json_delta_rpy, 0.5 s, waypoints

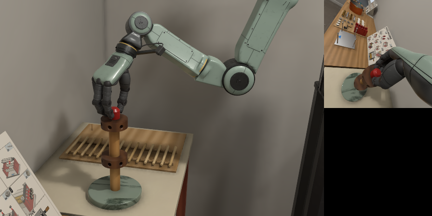R 553 199 291, -1 0 -100, 50 87 0, 25, tips 18 33 148, 31 78 150, 8 77 150, -13 48 73. Camera 246 1213 712, 15 -92 -36, -98 -17 3

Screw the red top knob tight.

{"arm": {"position": {"x": -0.2, "y": 1.0, "z": -0.3}, "rotation": {"roll": 0.0, "pitch": -0.4, "yaw": -43.3}, "grip": 0.09, "thumb": {"thumb_x": 2.5, "thumb_y": 12.2, "thumb_z": -2.8}, "index": {"index_x": -1.1, "index_y": -7.3, "index_z": -1.8}, "middle": {"middle_x": -0.2, "middle_y": -6.1, "middle_z": -2.0}, "ring": {"ring_x": 0.0, "ring_y": 1.3, "ring_z": -4.4}}}
